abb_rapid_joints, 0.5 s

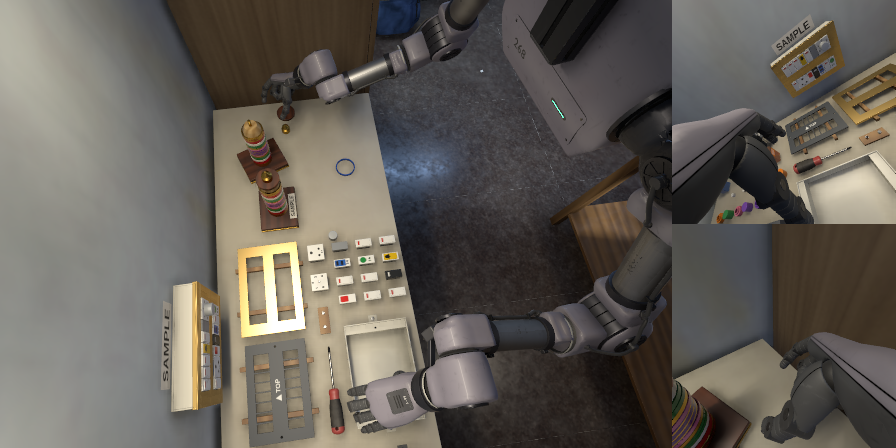R joints -7 20 80 -12 -38 95, 459 -467 104, 45 24 -86, 37 -93 -7, 46, tips 15 5 124, 24 88 124, 5 43 74, -11 40 66, -27 38 59. L joints -9 25 121 18 -73 13, 433 359 258, 0 0 -100, -100 0 0, 96, tips 15 12 123, 26 -105 124, 5 -106 125, -16 -106 122, -40 -102 103. Torso joints 720. Base. Camera 505 304 1062, -11 -34 -93, -95 30 0
T_ROB_R: MoveAbsJ [-7.2,19.8,79.8,-11.5,-38.1,95.1], vmax, fine, tool0;
T_ROB_R: g_MoveTo 45.7;
T_ROB_R: Set_thumb [15.2,4.9,123.6];
T_ROB_R: Set_index [24.3,88.2,124.5];
T_ROB_R: Set_middle [5.0,43.0,74.1];
T_ROB_R: Set_ring [-11.3,40.4,65.6];
T_ROB_R: Set_little [-27.1,37.7,59.2];
T_ROB_L: MoveAbsJ [-9.0,25.2,120.9,18.0,-72.9,13.2], vmax, fine, tool0;
T_ROB_L: g_MoveTo 96.0;
T_ROB_L: Set_thumb [15.0,12.0,123.1];
T_ROB_L: Set_index [25.9,-105.4,124.4];
T_ROB_L: Set_middle [5.0,-106.2,125.3];
T_ROB_L: Set_ring [-16.1,-106.3,121.7];
T_ROB_L: Set_little [-39.7,-102.0,103.2];
Set_torso [719.8];
Set_base [0.0,0.0,0.0];

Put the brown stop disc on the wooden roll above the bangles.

T_ROB_R: MoveAbsJ [-3.8,17.1,62.5,-30.8,-38.1,123.0], vmax, fine, tool0;
T_ROB_R: g_MoveTo 46.1;
T_ROB_R: Set_thumb [14.5,5.1,123.7];
T_ROB_R: Set_index [24.0,88.3,124.4];
T_ROB_R: Set_middle [5.0,43.1,74.4];
T_ROB_R: Set_ring [-11.5,40.4,65.7];
T_ROB_R: Set_little [-27.1,37.9,59.5];
